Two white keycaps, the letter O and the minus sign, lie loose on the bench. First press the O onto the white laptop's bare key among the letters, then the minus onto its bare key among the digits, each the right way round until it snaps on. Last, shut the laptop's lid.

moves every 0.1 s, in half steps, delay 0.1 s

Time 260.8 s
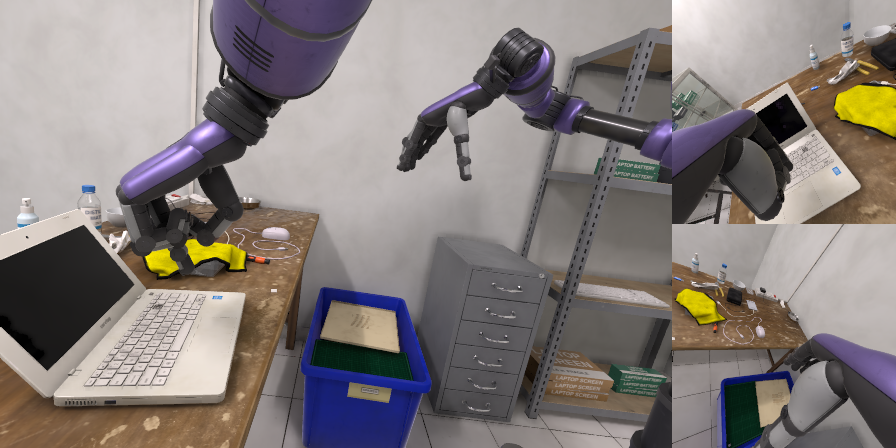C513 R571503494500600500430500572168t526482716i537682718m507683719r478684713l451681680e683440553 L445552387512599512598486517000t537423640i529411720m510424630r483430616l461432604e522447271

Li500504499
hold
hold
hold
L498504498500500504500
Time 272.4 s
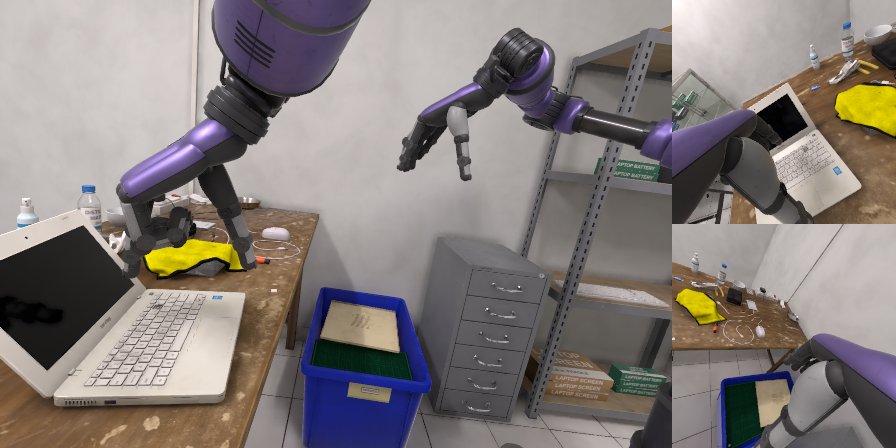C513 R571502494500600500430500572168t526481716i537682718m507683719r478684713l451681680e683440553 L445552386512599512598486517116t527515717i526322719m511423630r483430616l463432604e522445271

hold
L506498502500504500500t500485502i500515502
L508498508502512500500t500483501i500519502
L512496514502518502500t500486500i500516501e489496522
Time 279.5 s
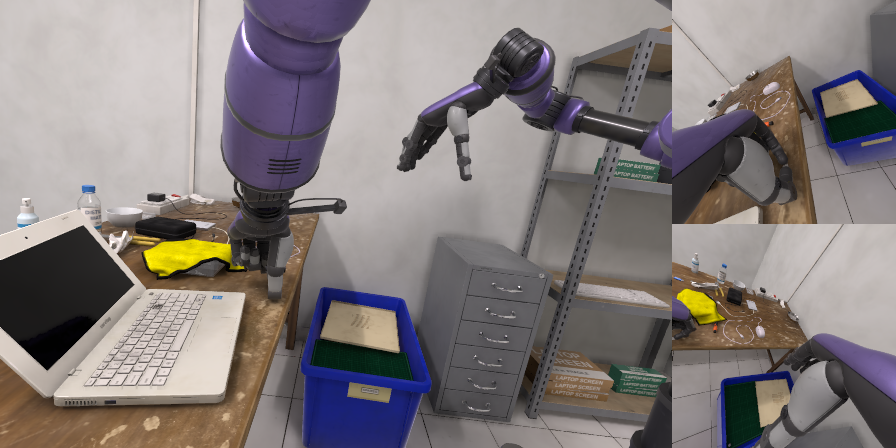C513 R571503494500600500430500572168t526481716i537682718m507683719r478684713l451681680e683440553 L474585438508599507530504405000t529436695i531401698m511424616r483429604l463429594e509448301

L504474500
L504464498
L502454496r500499499
L498440494
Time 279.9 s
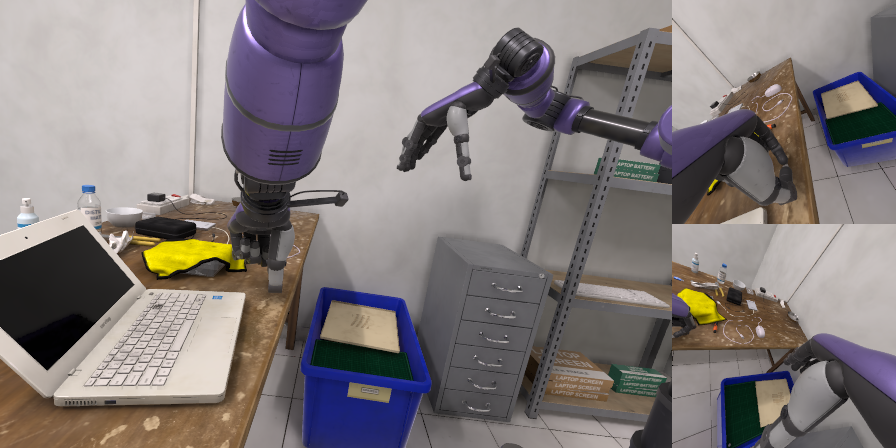C513 R571502494500600500430500572168t526481716i537682718m507683719r478684713l451681680e683440553 L474580438507599507530505405000t529436695i531401698m511423614r482427602l462428592e510446299

L492430490
L477438477
L461456463498502498500
L443478446498504498500
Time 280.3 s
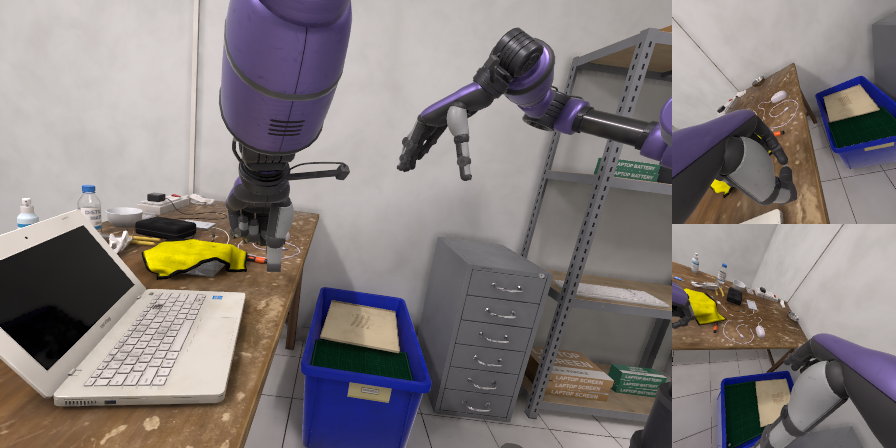C513 R572502494500600500430500572168t526481716i537682718m507683719r478684713l451681680e683440553 L471567436506600507530505405000t529436695i531401698m511423614r483426602l462428592e513444292

L430492436498504498500e492534502
L422500430500504496500e492524510
L420500428500504498500e489518518
L418502426e489514522
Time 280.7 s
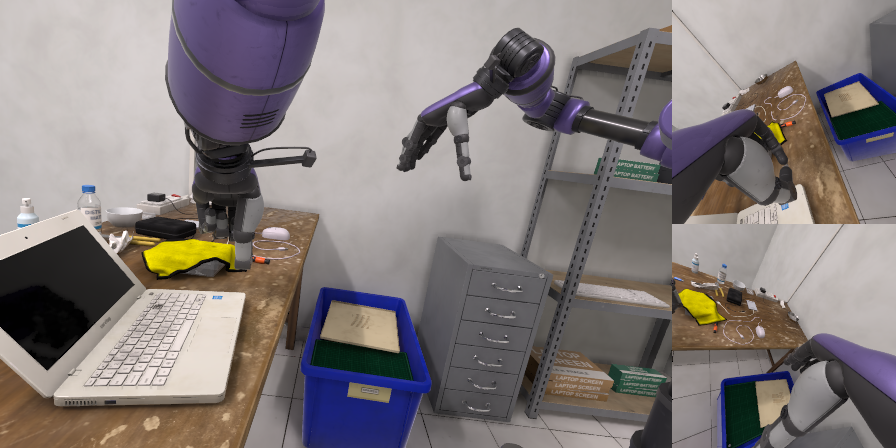C513 R571502494500600500430500572168t526481716i537682718m507683719r478684713l451681680e683440553 L457564423508599507527505404000t529436695i531401698m511423614r483426602l462428592e514451285

L418500428498502500500e485518530
L422500430498504500500e483518536
L426500434
L436500442498500502500
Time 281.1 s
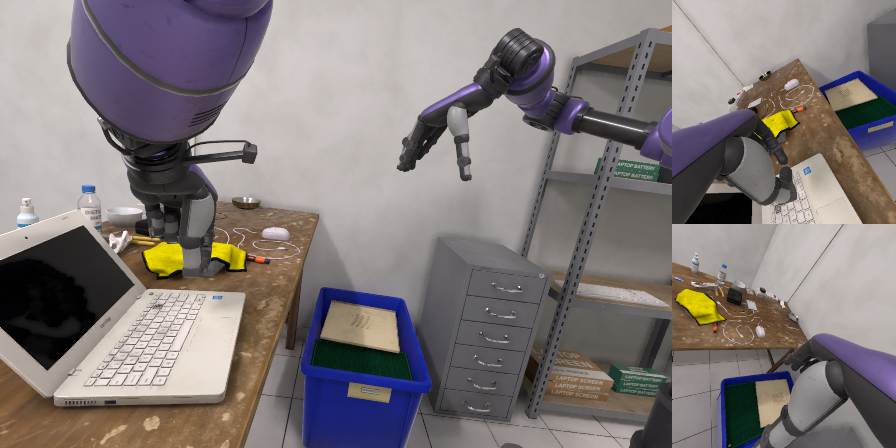C513 R571503494500600500430500572168t526481716i537682718m507683719r478684713l451681680e683440553 L439565408509599507523505403000t529436695i531401698m511423614r483426602l462428592e514456283

L449500453498502502500
L465500467
L479500479
L492498492
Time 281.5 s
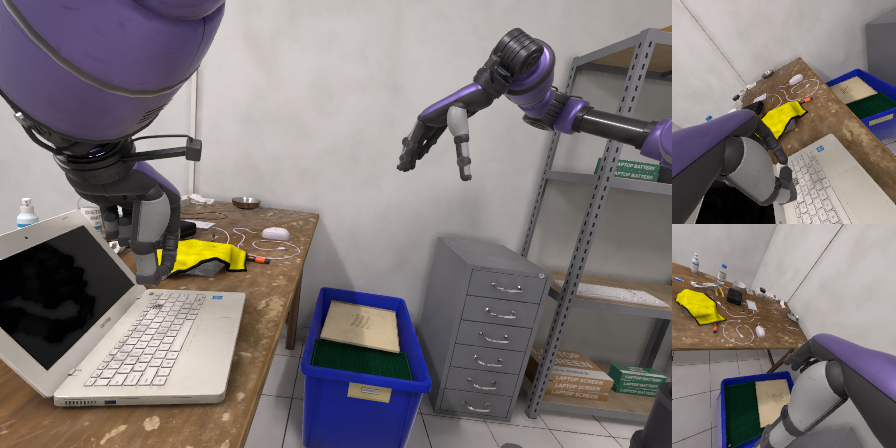C513 R571503494500600500430500572168t526481716i537682718m507683719r478684713l451681680e683440553 L427565398510599507521505402000t529436695i531401698m511423614r483426602l462428592e513459285

L500496496
hold
hold
hold
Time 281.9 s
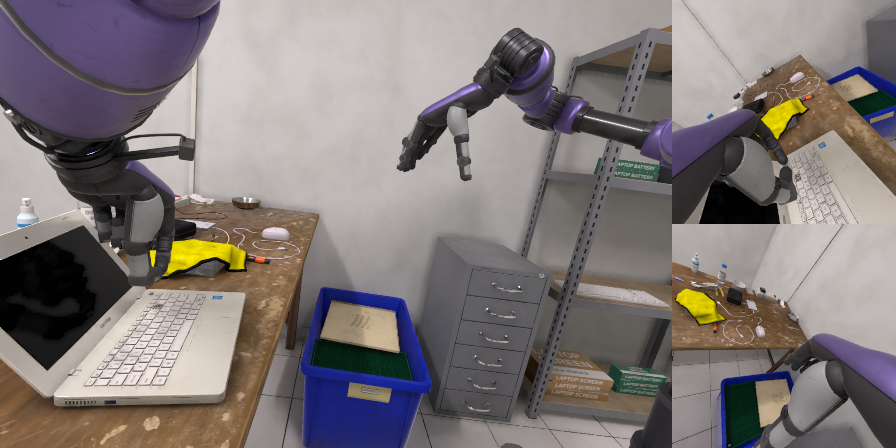C513 R571502494500600500430500572168t526481716i537682718m507683719r478684713l451681680e683440553 L426565397509599506522504402000t529436695i531401698m511423614r483426602l462428592e513459285

hold
hold
L504514498500498500500t499497499i501504499
L504530496500496500500
L506542496500494500500
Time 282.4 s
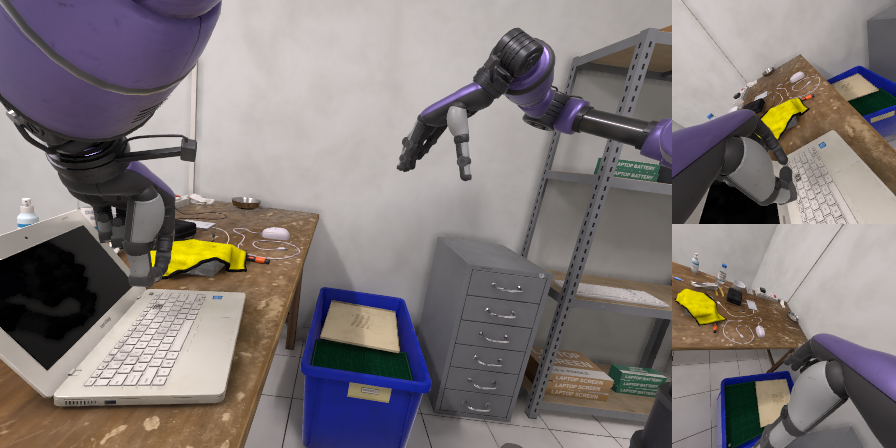C513 R572502494500600500430500572168t526481716i537682718m507683719r478684713l451681680e683440553 L426566397509599506522504403000t529436695i531401698m511423614r483426602l462428592e513459285

L506542496
L506532496500496502500
L504522496
L502514496
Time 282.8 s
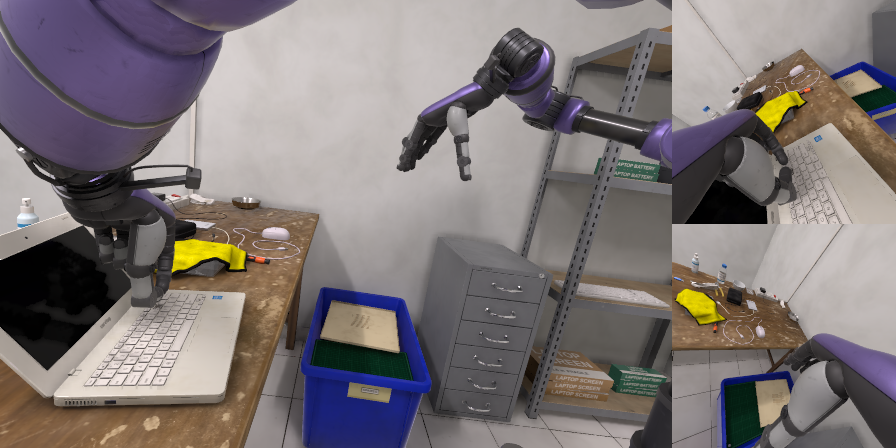C513 R571503494500600500430500572168t526481716i537682718m507683719r478684713l451681680e683440553 L426576397509599506525503403000t528436695i532402698m511423614r483426602l462428592e512461286

L502512496
hold
L502498498
hold
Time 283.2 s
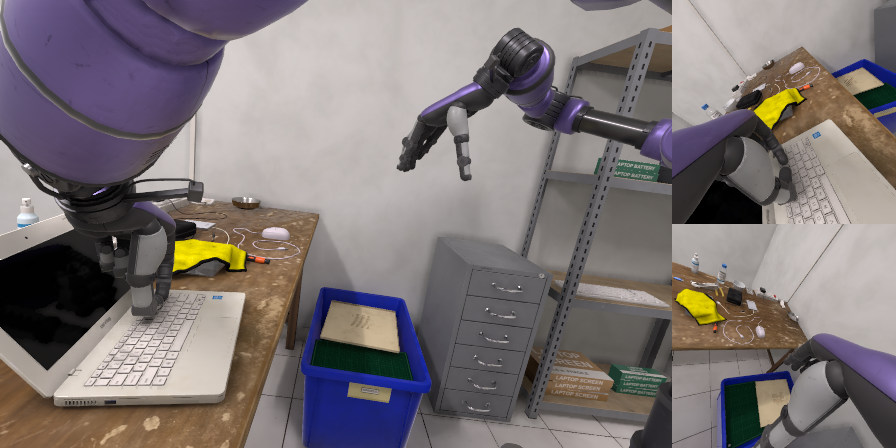C513 R571502494500600500430500572168t526481716i537682718m507683719r478684713l451681680e683440553 L426579397508599506526504403000t528436695i532402698m511423614r483426602l462428592e512461287

Lm500500501r500500501l501500501
hold
L504498496
hold
hold
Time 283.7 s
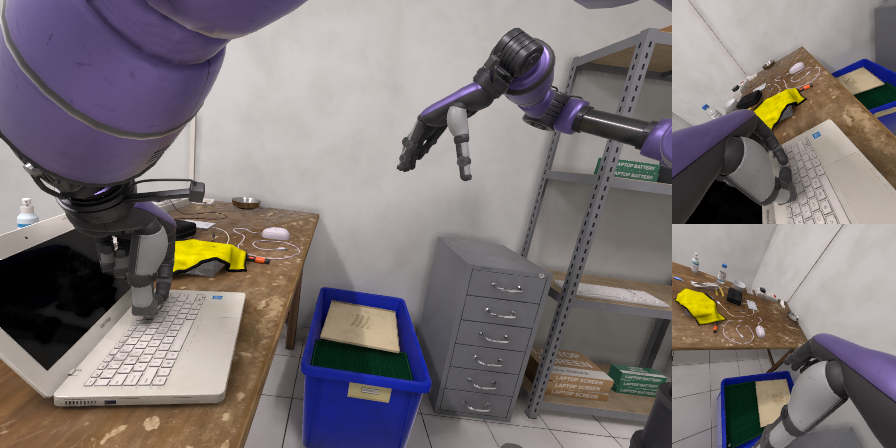C513 R571502494500600500430500572168t526481716i537682718m507683719r478684713l451681680e683440553 L426579397508600506526504403000t528436695i532402698m511423615r483427603l462428593e512461287

hold
L502500498t500499500i500502499
L502502498t499500500i500501500
L502502496t500502500i500498500
Lt500503500i500497500
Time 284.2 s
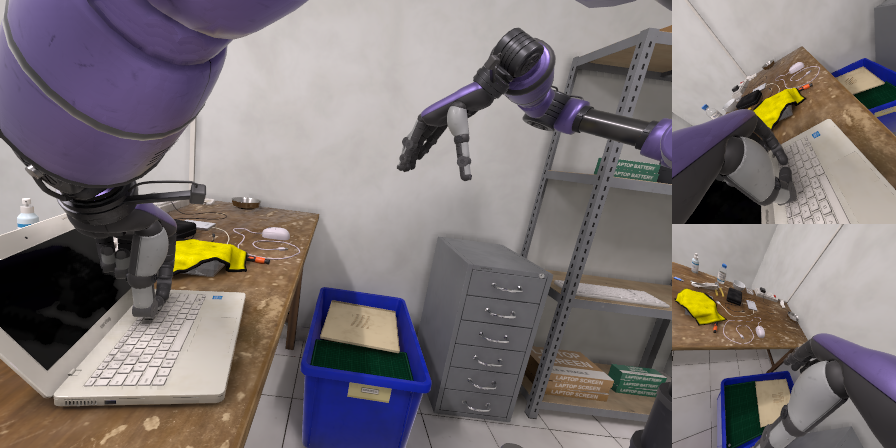C513 R572502494500600500430500572168t526481716i537682718m507683719r478684713l451681680e683440553 L426580397507600506526504403000t528436695i532402698m511423615r483427603l462428593e512461287

Lt500505500i499495500
L502498496t500503500e485498544
L502486496e483496544
L502470496i500499500
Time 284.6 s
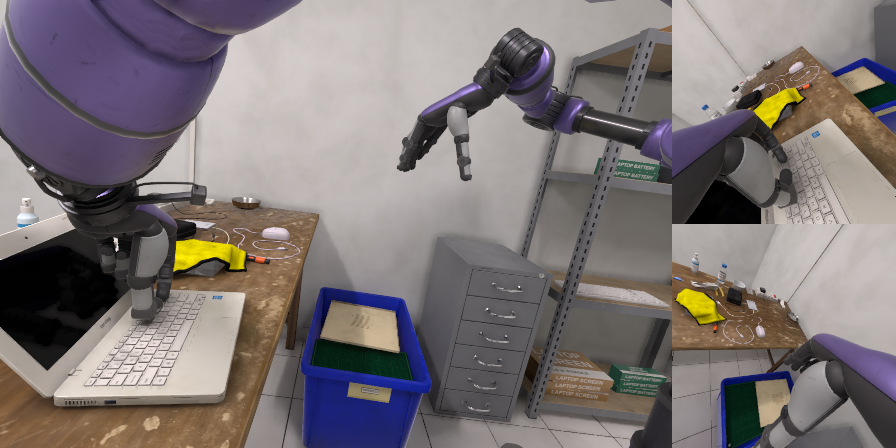C513 R571503494500600500430500572168t526481716i537682718m507683719r478684713l451681680e683440553 L426580397507600506526504403004t528440695i531397698m511423615r483427603l462428593e512460287

L504458496500496498500t501500500i500498500m500500503r500501503l500501503
L506454496498490498500m500503506l500503505
L506464496498484496500t501500500m500502507r500501503l500503505
L508476496498480496500m500502507r500501503l501503505
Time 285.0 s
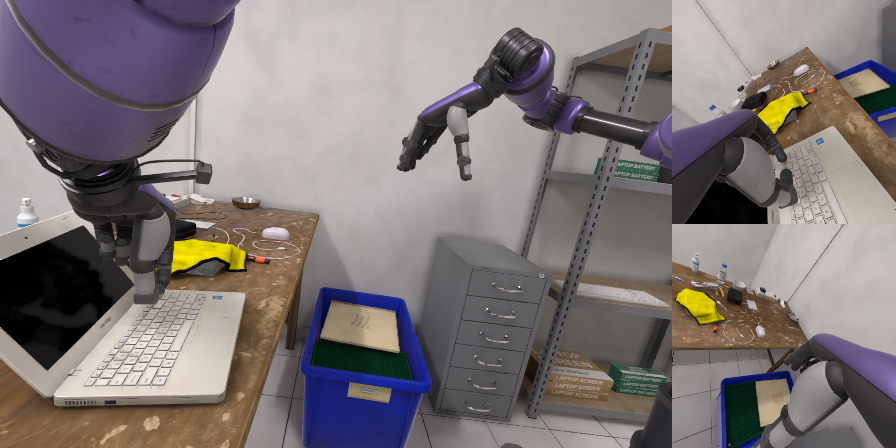C513 R572502494500600500430500572168t526481716i537682718m507683719r478684713l451681680e683440553 L427572397508599507531504405005t528441695i531395698m511425620r483428606l462431597e514457284

L512484492496474496500m500500504r500501503l501501504
L514480490496470496500t501500500m499500504r500500503l501500503
L516476492496468498500m499499504r500500504l501499503e502462514
L516476494496468498500e499460520
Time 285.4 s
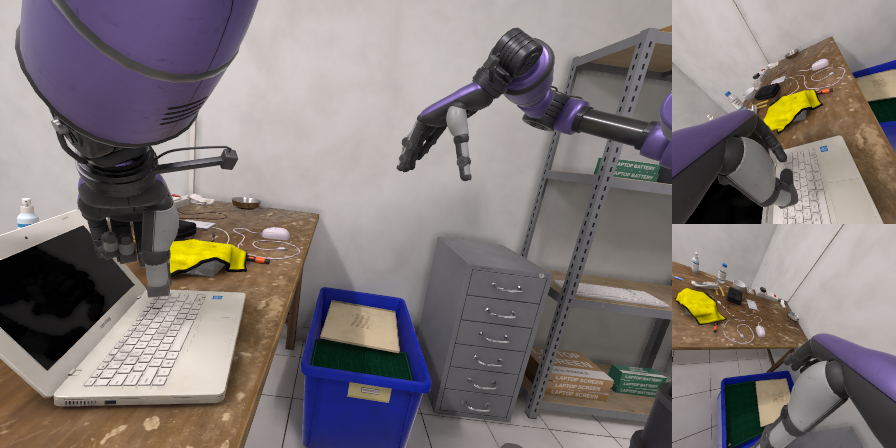C513 R571503494500600500430500572168t526481716i537682718m507683719r478684713l451681680e683440553 L429568396510599507551501414005t529441695i531395698m511426626r483428610l462432602e517450280

L516480494496466496500m500499503r500500504l501499502e497438540
L516478494494466496500m500499502r500501503
L516476492492468496500
L516476492492468496500r500501501e497396602
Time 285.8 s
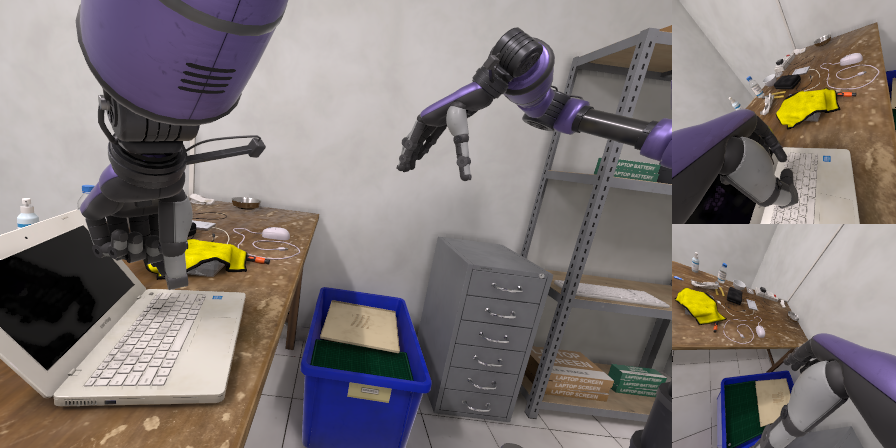C513 R571503494501600500430500572168t526481716i537682718m507683719r478684713l451681680e683440553 L432565395511599510573499431005t529441695i531394698m511425629r483429615l463431604e520437280

L514480492492466496500e499406608
L514482494492468496500e501420610
L516482496492468496500e501434610
L518482499490468496500e501448604
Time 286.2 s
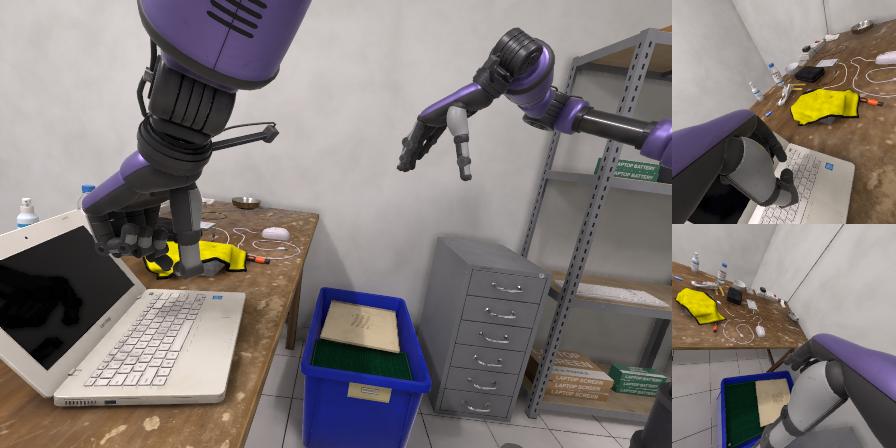C513 R571503494501600500430500572168t526481716i537682718m507683719r478684713l451681680e683440553 L435561394511599512588496453005t529441695i531394698m511424629r483430615l463431604e524413296

L518482499490468496500e501464588
L518484499492468496500e496488558
L516486496492466496500e487510526
L516484496494466496500e480526503
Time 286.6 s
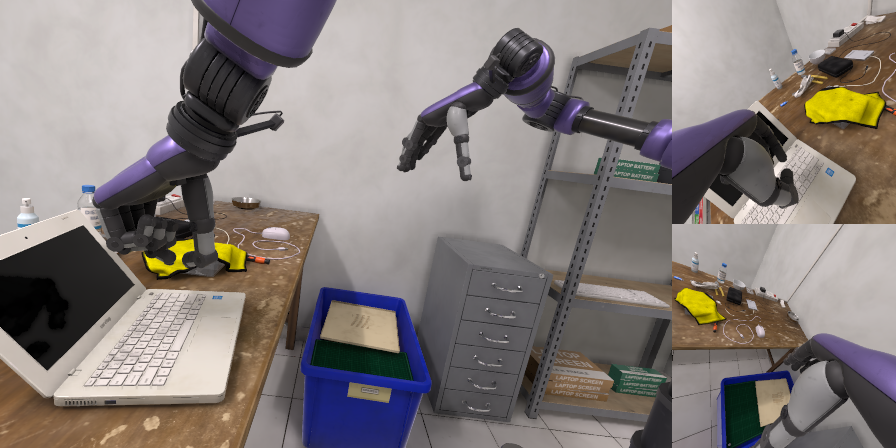C513 R572503494500600500430500572168t526481716i537682718m507683719r478684713l451681680e683440553 L438557393511599511597491478005t529441695i531394698m511424630r483430615l463431604e529399310

L518484497496466494500e478530499
L518484497496468494500e478530509
L516486498496474494500e476532511
L514490498496478494500e472538509
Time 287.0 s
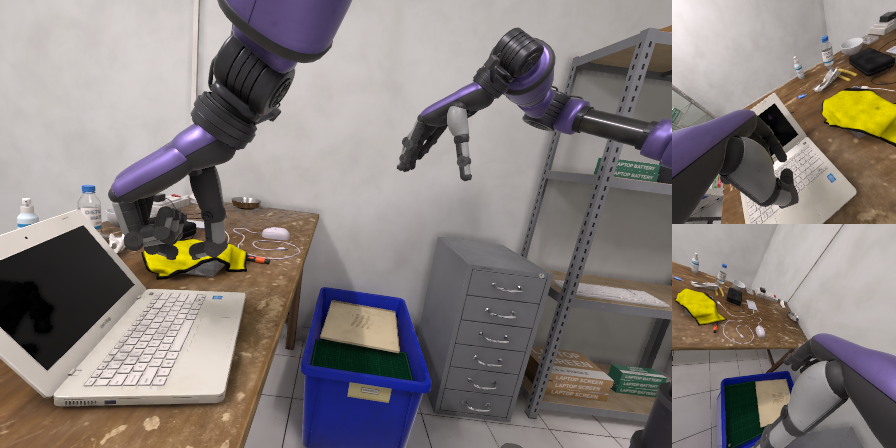C513 R571503494500600500430500572168t526481716i537682718m507683719r478684713l451681680e683440553 L440553393511599512599489505005t529441695i531394698m511424630r483430615l463431604e529400306

L510494498496484496500e470540509
L508496498498490496500e472536513
L508498498e477526519
Le481520523
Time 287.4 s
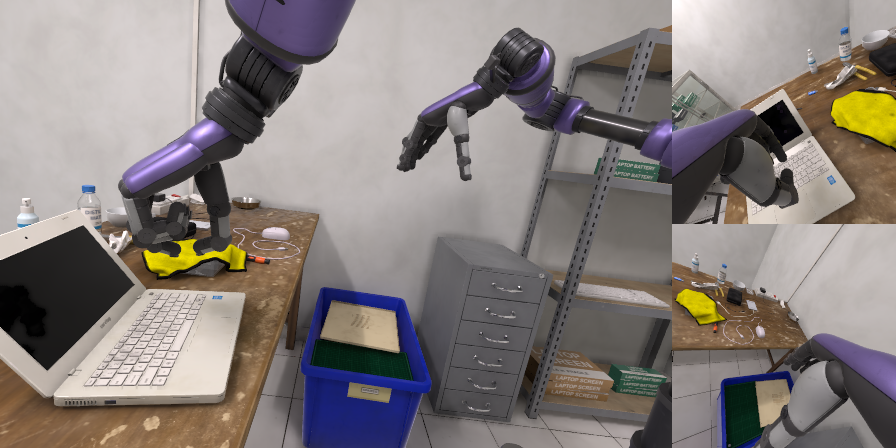C513 R571502494500600500430500572168t526481716i537682718m507683719r478684713l451681680e683440553 L442551392511599512598487518005t529441695i531394698m511424630r483430615l463431604e528404303

hold
L502498498500500500500
hold
hold
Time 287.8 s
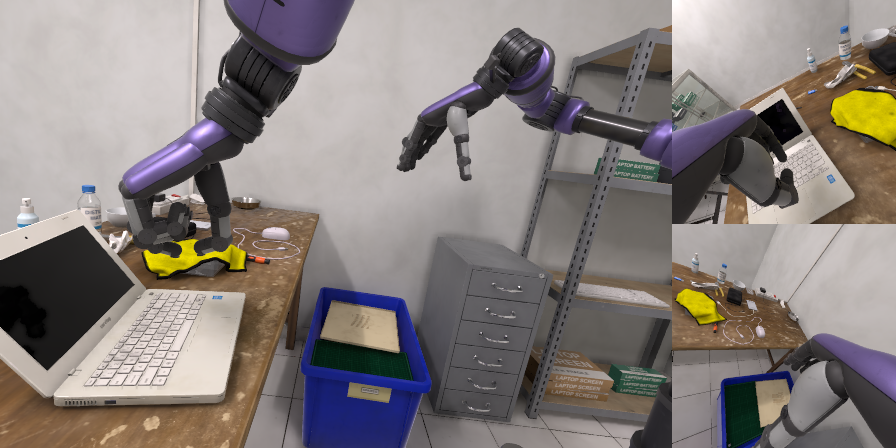C513 R571502494500600500430500572168t526481716i537682718m507683719r478684713l451681680e683440553 L442552392512599512598486517005t529441695i531394698m511424630r483430615l463431604e527405302

Lt502499501i499498501
Lt530491504i499485506m499499515r499500504
Lt565458492i498428511m497469567r498495542l500503513
Lt575429470i507387492m495386586r492437590l491480559
Lt548411446i509391468m497330538r488345566l475414575
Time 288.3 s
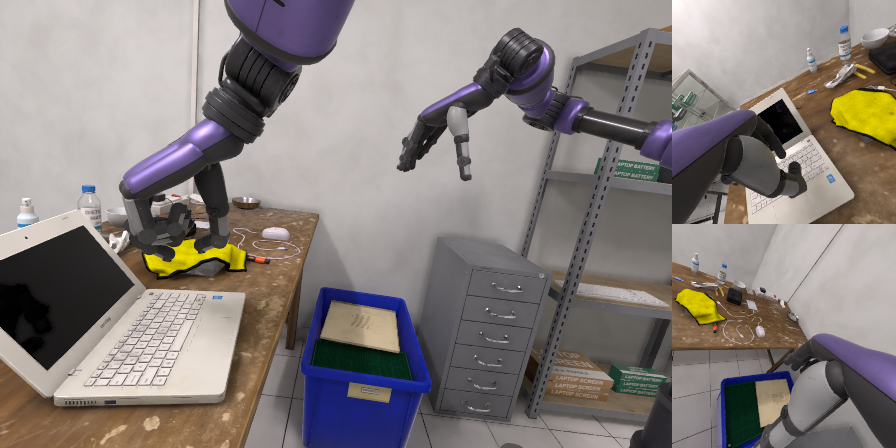C513 R571502494500600500430500572168t526481716i537682718m507683719r478684713l451681680e683440553 L442552392512599512598486517007t566427699i529366709m509422659r482432629l463433608e527405302

Lt502418441i516434463m500349474r490338510l466368533
Lt486451462i511473478r495393463l475384482
Lt488483486i506498498m501485487r500477485l492456481
Lt499508507i493528525m500520515r500504503l499490492
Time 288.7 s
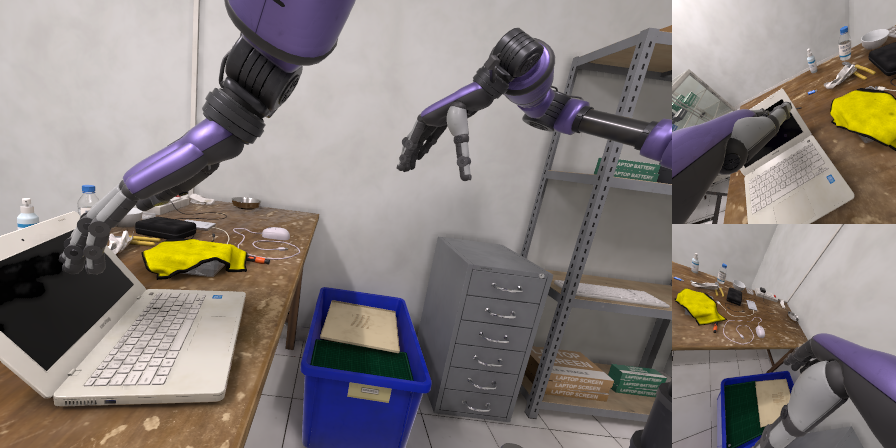C513 R571502494500600500430500572168t526481716i537682718m507683719r478684713l451681680e683440553 L442551393511599512598487517051t606323631i545253674m507239686r470259683l430304666e527405302

Lt495533521i484580548m499602535r503559530l503520513
Lt477556523i486631541m501666489r508637507l515582519
Lt454571508i495630514m504646426r511652447l528628476
Lt448564490i500576496r509597406l525601436
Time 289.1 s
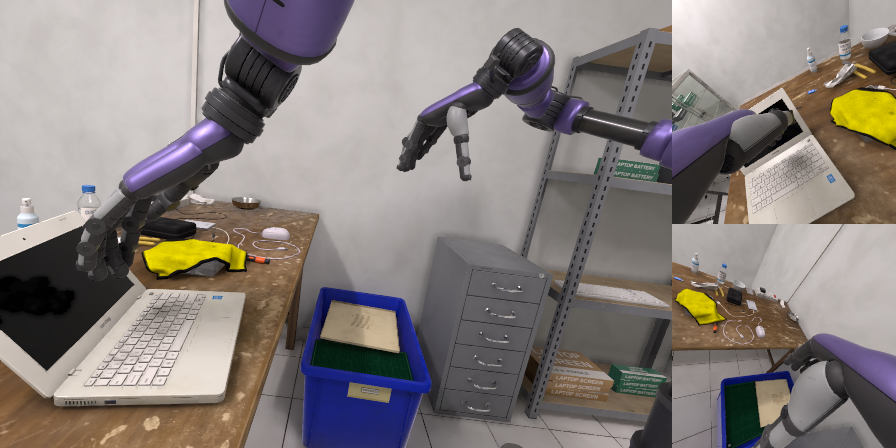C513 R571503494500600500430500572168t526481716i537682718m507683719r478684713l451681680e683440553 L442552392512599512597486517000t593354653i529337723m505353715r474333710l435331678e527405302

Lt463543491i501526494l521540432
Lt482519494i500505498l506505467
Lt489505494m500501496r500500495l501500489
L500502498t496501494i500501499m500501496l500500496
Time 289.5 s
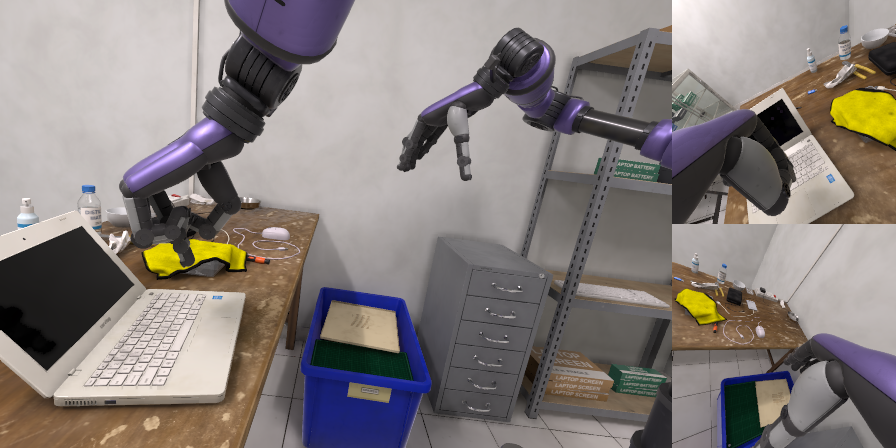C513 R571502494500600500430500572168t526481716i537682718m507683719r478684713l451681680e683440553 L442551392512599512598486517000t542423648i530414719m510424637r483430617l461432608e527405302

L496508500498500506500t498500494m500499494
L488518502498500514500t498499497e475518549
L482530505497500522500t499497497i499497501e463542539
L474540505495500528500i499497501e457552545
